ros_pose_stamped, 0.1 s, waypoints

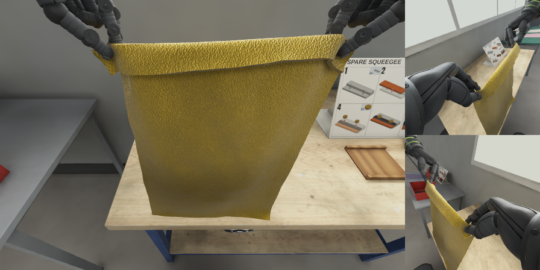R 346 -151 1348, -16 46 -87, 86 49 10, 1, tips 13 29 105, 20 43 106, 5 42 105, -9 36 47, -18 35 43. L 346 97 1347, -16 -46 -88, -86 50 -10, 0, tips 14 -25 104, 20 -38 104, 5 -36 104, -9 -36 47, -18 -35 43. Base. Head 0 46. Camera 133 0 1420, 70 0 -72, 0 -100 0
right_pose: {position: {x: 0.3464, y: -0.1510, z: 1.3477}, orientation: {x: -0.474, y: -0.843, z: -0.169, w: 0.190}}
right_gripper: {position: 0.0007}
right_thumb: {thumb_x: 0.0130, thumb_y: 0.0288, thumb_z: 0.1046}
right_index: {index_x: 0.0204, index_y: 0.0427, index_z: 0.1058}
right_middle: {middle_x: 0.0048, middle_y: 0.0415, middle_z: 0.1050}
right_ring: {ring_x: -0.0089, ring_y: 0.0359, ring_z: 0.0470}
right_little: {little_x: -0.0183, little_y: 0.0351, little_z: 0.0429}
left_pose: {position: {x: 0.3464, y: 0.0966, z: 1.3469}, orientation: {x: 0.474, y: -0.844, z: 0.166, w: 0.187}}
left_gripper: {position: 0.0000}
left_thumb: {thumb_x: 0.0140, thumb_y: -0.0246, thumb_z: 0.1039}
left_index: {index_x: 0.0196, index_y: -0.0376, index_z: 0.1040}
left_middle: {middle_x: 0.0049, middle_y: -0.0360, middle_z: 0.1040}
left_ring: {ring_x: -0.0089, ring_y: -0.0359, ring_z: 0.0469}
left_little: {little_x: -0.0183, little_y: -0.0348, little_z: 0.0427}
base: {forward: 0.0000, left: 0.0000, turn_left: 0.000}
head: {pan: -0.001, tilt: 0.798}

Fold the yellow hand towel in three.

right_pose: {position: {x: 0.3468, y: -0.1512, z: 1.3475}, orientation: {x: -0.475, y: -0.844, z: -0.166, w: 0.187}}
right_gripper: {position: 0.0000}
right_thumb: {thumb_x: 0.0168, thumb_y: 0.0623, thumb_z: 0.0876}
right_index: {index_x: 0.0149, index_y: 0.0252, index_z: 0.0971}
right_middle: {middle_x: 0.0039, middle_y: 0.0275, middle_z: 0.0960}
right_ring: {ring_x: -0.0086, ring_y: 0.0357, ring_z: 0.0471}
right_little: {little_x: -0.0178, little_y: 0.0342, little_z: 0.0435}
left_pose: {position: {x: 0.3466, y: 0.0976, z: 1.3477}, orientation: {x: 0.474, y: -0.845, z: 0.164, w: 0.185}}
left_thumb: {thumb_x: 0.0166, thumb_y: -0.0564, thumb_z: 0.0890}
left_index: {index_x: 0.0136, index_y: -0.0238, index_z: 0.0964}
left_middle: {middle_x: 0.0030, middle_y: -0.0241, middle_z: 0.0958}
left_ring: {ring_x: -0.0086, ring_y: -0.0357, ring_z: 0.0471}
left_little: {little_x: -0.0177, little_y: -0.0340, little_z: 0.0432}
base: {forward: 0.0004, left: 0.0000, turn_left: 0.000}
head: {pan: -0.015, tilt: 0.796}
